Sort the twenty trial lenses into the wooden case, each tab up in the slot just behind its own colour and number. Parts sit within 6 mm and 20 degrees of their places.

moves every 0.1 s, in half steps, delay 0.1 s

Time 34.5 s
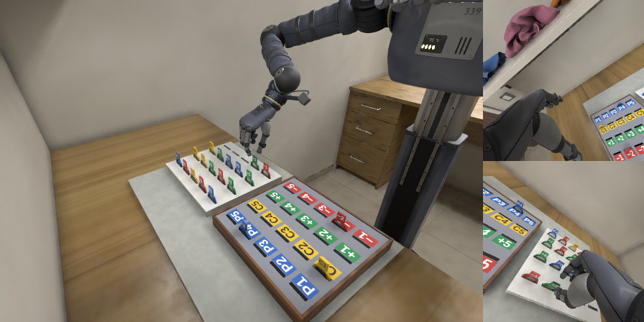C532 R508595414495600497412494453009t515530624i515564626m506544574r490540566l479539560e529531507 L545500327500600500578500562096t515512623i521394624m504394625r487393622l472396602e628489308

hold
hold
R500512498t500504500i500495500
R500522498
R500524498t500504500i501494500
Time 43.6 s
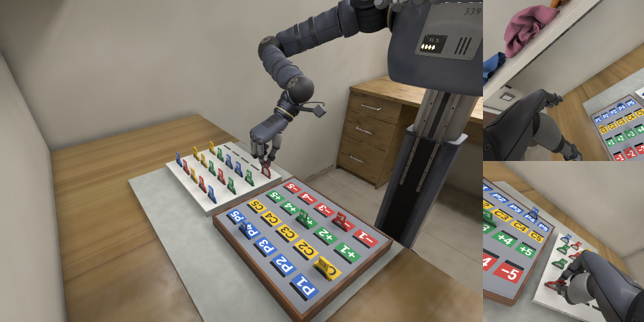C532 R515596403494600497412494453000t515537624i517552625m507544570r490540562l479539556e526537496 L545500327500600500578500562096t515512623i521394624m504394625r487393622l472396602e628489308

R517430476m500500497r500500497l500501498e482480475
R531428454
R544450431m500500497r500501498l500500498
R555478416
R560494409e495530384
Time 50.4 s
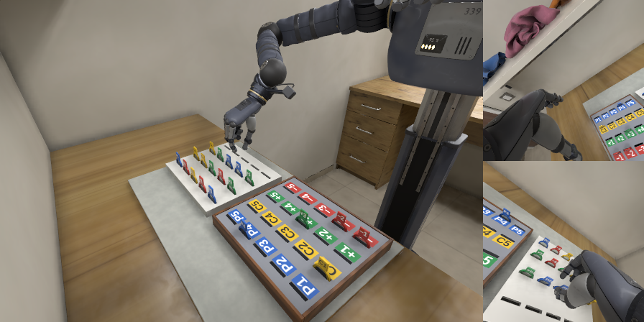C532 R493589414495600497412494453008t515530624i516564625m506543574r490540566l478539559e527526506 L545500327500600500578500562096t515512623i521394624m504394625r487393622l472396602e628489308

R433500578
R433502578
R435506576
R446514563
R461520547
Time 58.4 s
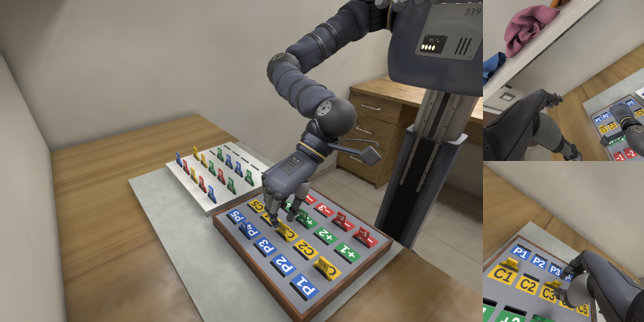C532 R518592344496600497412495454010t515529625i515565625m506543571r490540562l479539555e527541439 L545500327500600500578500562096t515512623i521394624m504394625r487393622l472396602e628489308

R462480580m500500502r500500502l500500502e468486581
R460492589m500500502r500500502e474492589
R458498591i500499500l500500502e480490594
R458500591500500500500m500501501e484484596
R460500589m500501501r500500501l501500502
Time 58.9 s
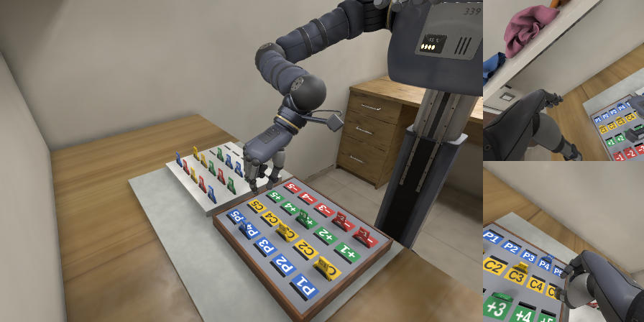C532 R507589367495600497412494454008t515530624i515564625m506543573r490540565l478539558e520537464 L545500327500600500578500562096t515512623i521394624m504394625r487393622l472396602e628489308

R460502589
R458500589
R458500591
R458502591
R458500589e514468583
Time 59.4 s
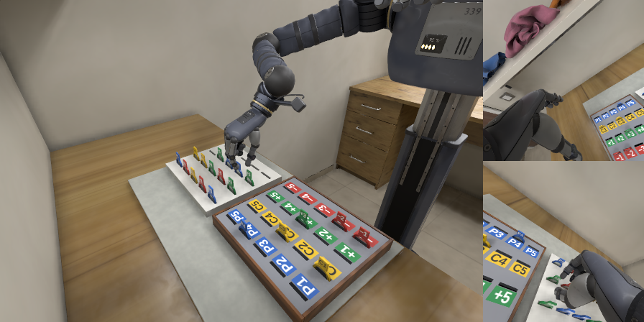C532 R496589392495600497412495454009t515530624i515564625m506544574r490540566l479539559e522532489 L545500327500600500578500562096t515512623i521394624m504394625r487393622l472396602e628489308

R460500589e517464580
R460500589e523468577
R458504591500498500500e526466572
R459506587
R466512571
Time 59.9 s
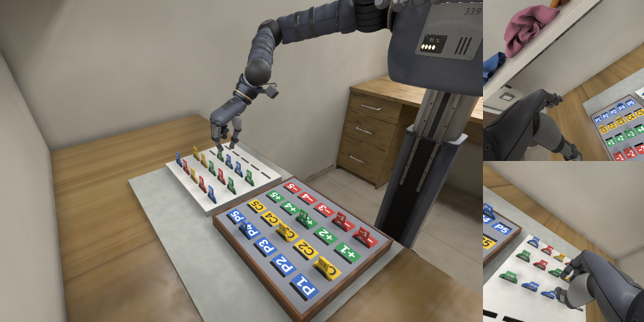C532 R485589417495600497412494453009t515530624i515564625m506544574r490540566l479539559e528523509 L545500327500600500578500562096t515512623i521394624m504394625r487393622l472396602e628489308

R477520552
R488524529
R494520510
R500512500
R502506500
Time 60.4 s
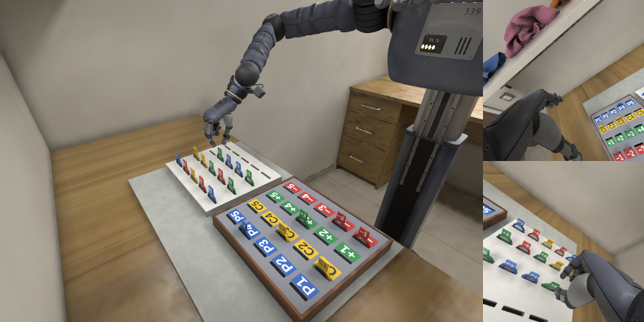C532 R480594427495600497412495453009t515530624i515564625m506544574r490540566l479539559e530522513 L545500327500600500578500562096t515512623i521394624m504394625r487393622l472396602e628489308

R500502500
hold
hold
hold
R500512498t500504500i500496500
R499522496
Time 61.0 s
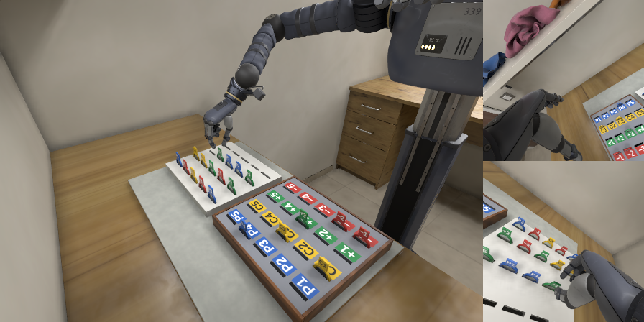C532 R480595427495600497412494453009t515530624i515564625m506544574r490540566l479539559e530523512 L545500327500600500578500562096t515512623i521394624m504394625r487393622l472396602e628489308

R500524498i500496500
R500520500t500503500i500495500
R500512502t500503500
R500506500t500503500i501495500
Rt500503500i501495500
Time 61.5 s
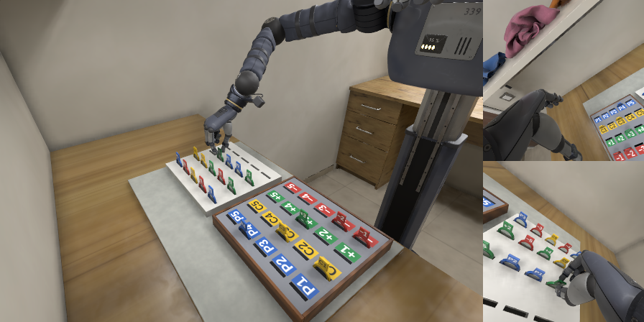C532 R480600427495600497412495453000t515536624i516557626m506544574r490540566l479539559e530525511 L545500327500600500578500562096t515512623i521394624m504394625r487393622l472396602e628489308

R500498500t500503500i501495500
R500490500t500504500
R500482500t500502500i500497499
R502466500t501506498i501493497m500500498r500500498l500500498
R503446497m500500497r500500497
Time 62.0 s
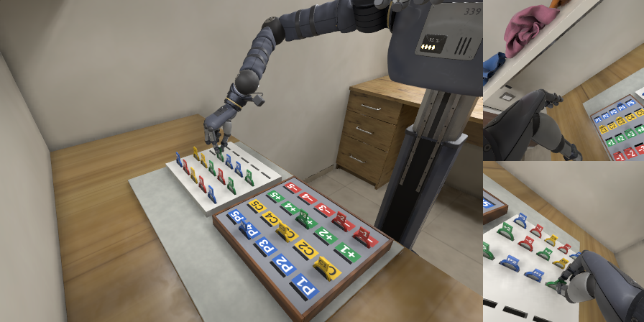C532 R480598427495600497412495453000t515537625i516553626m506544574r490540566l479539559e530523512 L545500327500600500578500562096t515512623i521394624m504394625r487393622l472396602e628489308

R514432481t501508497i501491497m500500497l501500497
R526430462i501492498m500500497r500500497
R542450438500500500500m500500497r500500497l501500497
R552474421m500500497r500500497e473514451
R555490414
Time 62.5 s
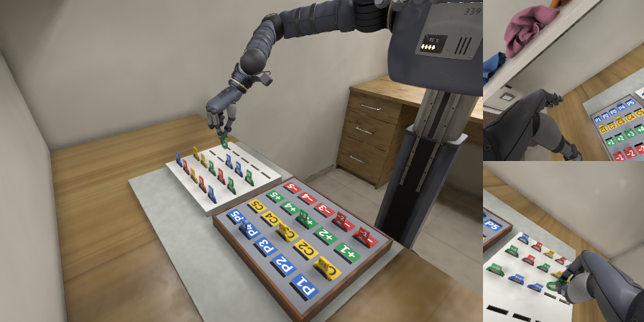C532 R487582416495600497412494453000t515538624i516553626m506544569r490540562l480539555e526523506 L545500327500600500578500562096t515512623i521394624m504394625r487393622l472396602e628489308

R555498416m500500497r500501497l500501498
R559500415
R559500415
R557500416m500501498r499501499l500501499e483526412
R557500416e486520409
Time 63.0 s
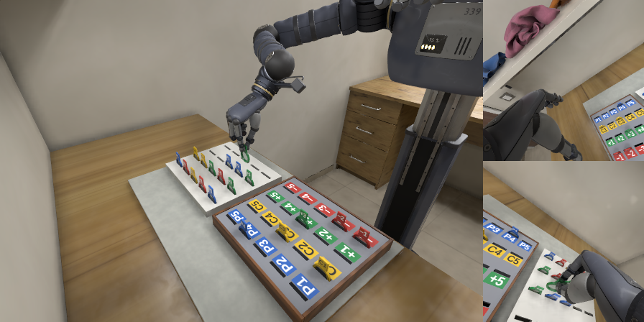C532 R503582393495600497412494453000t515538624i516552626m506544566r491541559l479540553e520531485 L545500327500600500578500562096t515512623i521394624m504394625r487393622l472396602e628489308

R557498414
R557500416
R557500416
R557500416e511514401
R557498416e516510402
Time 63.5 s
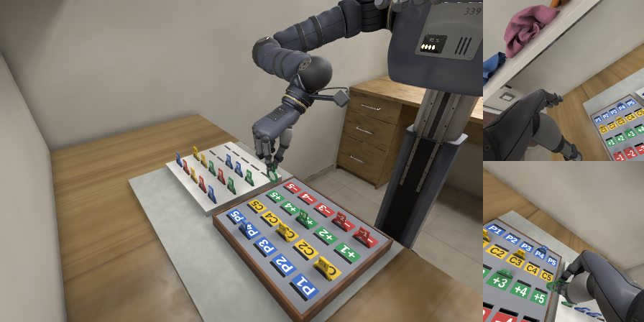C532 R519582369495600497412494453000t515538624i516552626m506545564r490541558l479541552e521537458 L545500327500600500578500562096t515512623i521394624m504394625r487393622l472396602e628489308

R557498416e522510405
R559500415e529508406
R557500416e535504406
R557500416e542502409
R555502416e547502414
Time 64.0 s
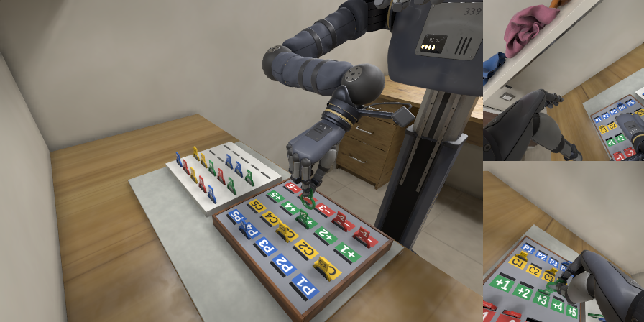C532 R534582346495600497412495453000t515538624i516552626m506545564r490541558l479541552e529539432 L545500327500600500578500562096t515512623i521394624m504394625r487393622l472396602e628489308

R551512425e547504424
R544524439e545508441
R526534462
R511540483
R503532497498500500500
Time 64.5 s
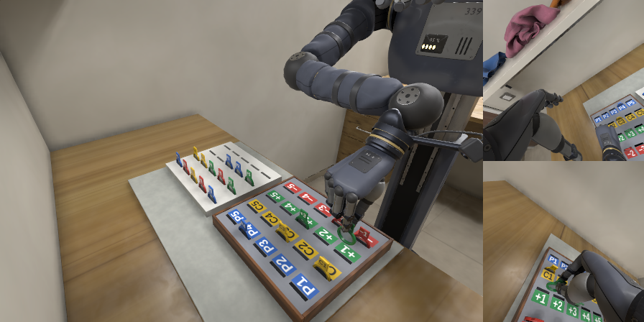C532 R545588329495600497412495453000t515538624i516552626m506545564r490541558l479541552e540541418 L546500327500600500578500562096t515512623i521394624m504394625r487393622l472396602e628489308

R500520502
R500510500
R500504500
hold
hold
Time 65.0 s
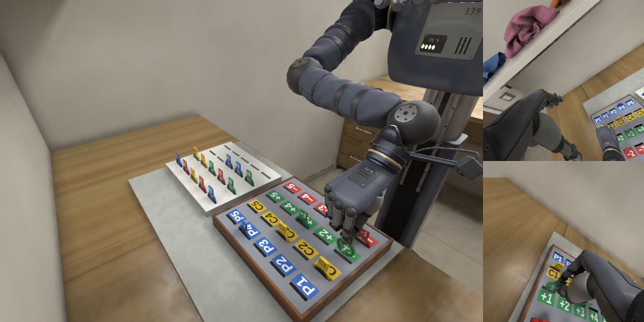C532 R546592329495600497412494453000t515538624i516552626m506545564r490541558l479541552e540543418 L545500327500600500578500562096t515512623i521394624m504394625r487393622l472396602e628489308

hold
hold
R500504500498500502500
R500506500497500505500
R500508502
R500510502498500502500
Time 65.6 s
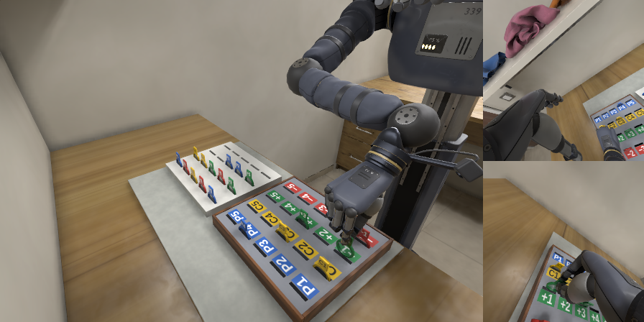C532 R545593329493600495412491453000t515538624i516552626m506545564r490541558l479541552e541544419 L545500327500600500578500562096t515512623i521394624m504394625r487393622l472396602e628489308

R500512502498500502500
R500512502498500502500
R502510502
R500510500
R500510500
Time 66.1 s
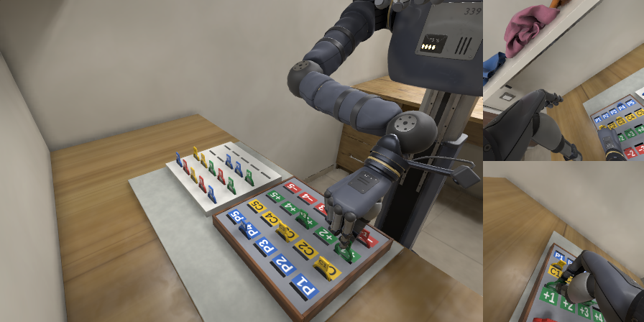C532 R546596329491599494412490453000t515538624i516552626m506545564r490541558l479541552e541545419 L545500327500600500578500562096t515512623i521394624m504394625r487393622l472396602e628489308

R500510500
R500510500
R500510500
hold
hold
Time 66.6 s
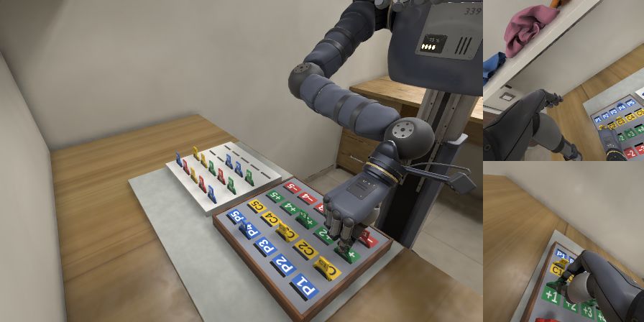C532 R545599329491599494412490453000t515538624i516552626m506545564r490541558l479541552e542546420 L545500327500600500578500562096t515512623i521394624m504394625r487393622l472396602e628489308

hold
R502500502t500504499i500496499
Rt499500500i500499500
R502500502t500498500i500501500
Rt501497500i500503500
R500496502t500497500i499505500
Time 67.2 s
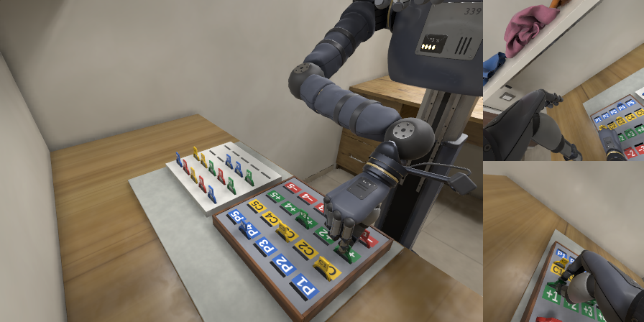C532 R546599330491599494412490453000t514535625i517552626m506545564r490541558l479541552e542547420 L545500327500600500578500562096t515512623i521394624m504394625r487393622l472396602e628489308

R500490502t500493500i498514500m500499502r500500502l500500502
R500474502t500493500i498518500m500499505r500500503l500499502e491484498
R495460507t500497500i499510498m500500506r500500504l500498505e484478501
R480458529t500501500i500502499m500500502r500500504e469482525
R461466556t500502500m500500502l501499504e454488551
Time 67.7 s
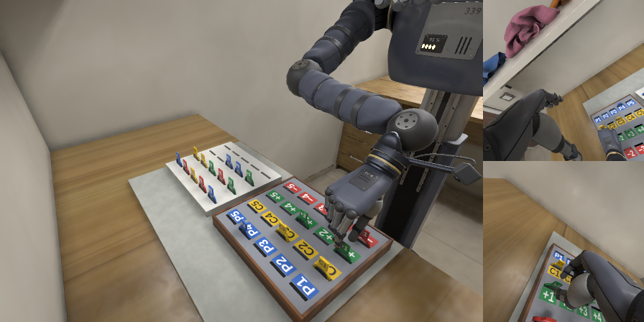C532 R545592331491599494412490453012t515529624i515566625m507544570r490541562l478539556e538543422 L545500327500600500578500562096t515512623i521394624m504394625r487393622l472396602e628489308

R448480573m500500502r500500502e450492570
R444492582502500498500r500500502e452494582
R445498584i500499500m500500502l500500501e458496587
R445500584m500500502r500499501e462494588
R446500581r500499501e468490589
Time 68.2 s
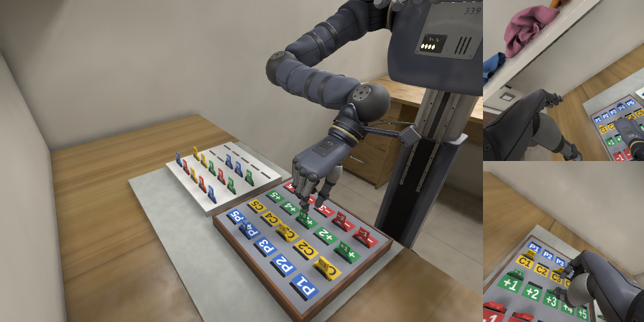C532 R531589352492600494412490453009t515530625i515564625m507544572r490541565l479539559e525541444 L545500327500600500578500562096t515512623i521394624m504394625r487393622l472396602e628489308

R444500582502500498500m500500502e474486589
R445500584e479484593
R445502584e485482591
R444500582e490478594
R444500582502500500500
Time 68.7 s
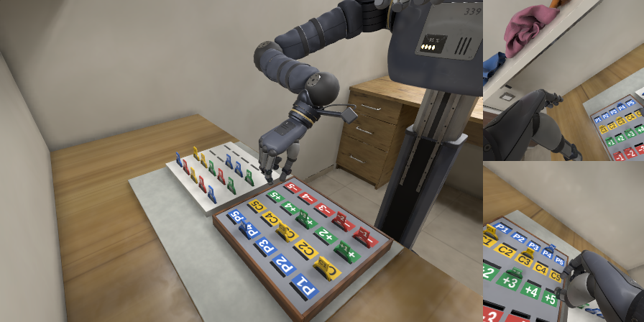C532 R515589375493600495412492453008t515530625i515564625m507544574r490540566l479539559e520536470 L545500327500600500578500562096t515512623i521394624m504394625r487393622l472396602e628489308

R444500582
R444500582
R445500584502500498500
R445500584e513464579
R444502582e516462574
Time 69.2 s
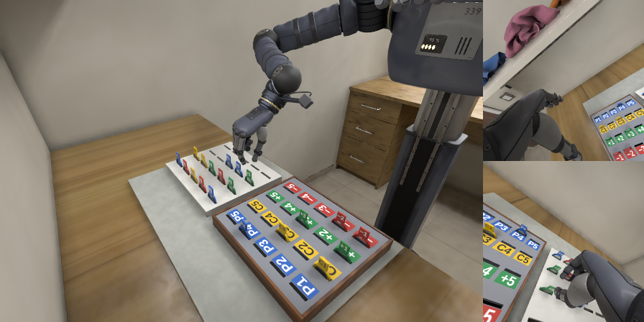C532 R500589398494600496412493453008t515530625i515564625m507544574r490540566l479539559e522529494 L545500327500600500578500562096t515512623i521394624m504394625r487393622l472396602e628489308

R446506579
R455514567
R467522548
R483522526
R494520510
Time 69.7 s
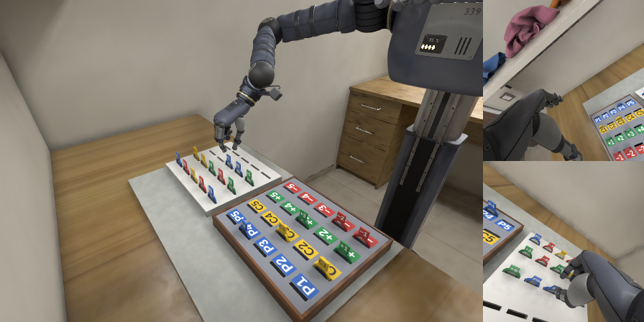C532 R488592416494600496412493453008t515530625i515564625m507544574r490540566l479539559e527525506 L545500327500600500578500562096t515512623i521394624m504394625r487393622l472396602e628489308

R498514500
R502506498502500500500
hold
R500500500
hold
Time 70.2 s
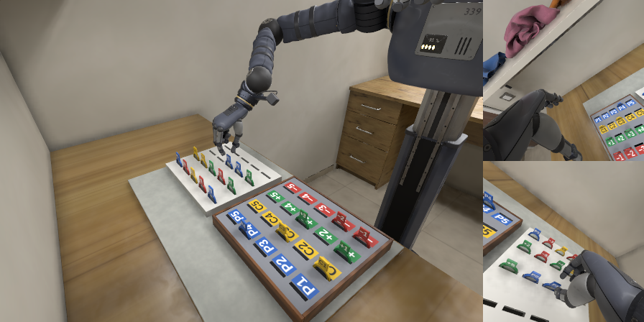C532 R488595416495600497412494453008t515530625i515564625m507544574r490540566l479539559e527525506 L545500327500600500578500562096t515512623i521394624m504394625r487393622l472396602e628489308

hold
R500512498t500505500i500496500
R498522498
R498524500t500505500i500495500
R500520500t500505500i500495500
R500512500t500505500i500495500
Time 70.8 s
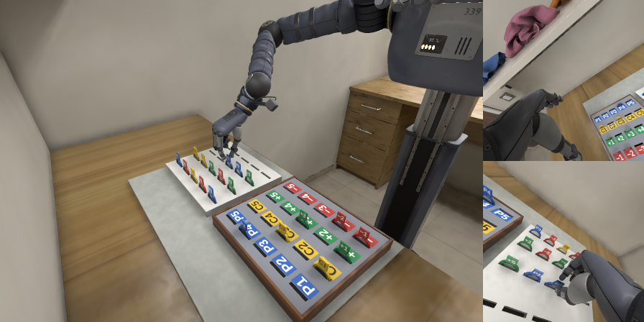C532 R487600416495600497412494453000t515536625i516558626m507544574r490540566l479539559e527527505 L545500327500600500578500562096t515512623i521394624m504394625r487393622l472396602e628489308

R500506500t500505500i501495500
Rt500505500i501495500
R502498500t500502499i500497499
R502492500t501506498i501494498m500500499r500500499l500501499
R500482500t501508497i501492497m500500497r500500497l501500497
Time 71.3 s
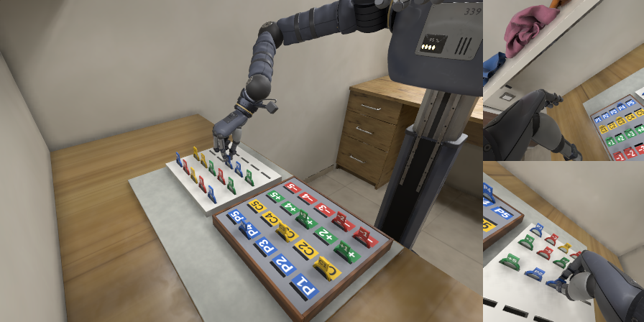C532 R487600416495600497412494453000t515539625i516555626m507544574r490540566l478539559e527527505 L545500327500600500578500562096t515512623i521394624m504394625r487393622l472396602e628489308

R500464500t501509497
R501446496i501492497m500500497r500500497l501501497
R507432476m500500497r500500497l501500498
R516428453m500500497l500500498e482484473
R525450427500500498500m500500497r500500497l500500498
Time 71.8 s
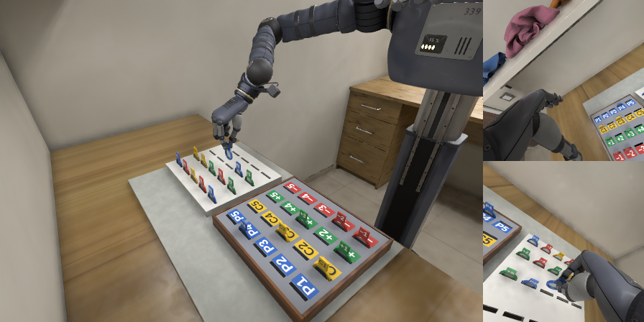C532 R489585411494600497412494453000t515540624i516555626m507544569r490540561l479539555e525523503 L545500328500600500578500562096t515512623i521394624m504394625r487393622l472396602e628489308

R529476408
R531492399m500500497r500501498l500501498
R531498399
R534498401
R534498403m500500499r500501499l500501499e490514400
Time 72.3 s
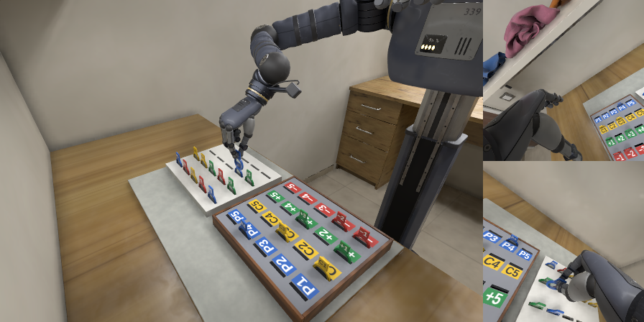C532 R498582384496600497412495453000t515540624i516555626m507544565r490541559l479540553e519530479 L545500327500600500578500562096t515512623i521394624m504394625r487393622l472396602e628489308

R532498401e496510398
R532500401e503510401
R534500401e511510399
R534500401e517508400
R534500401e523506401
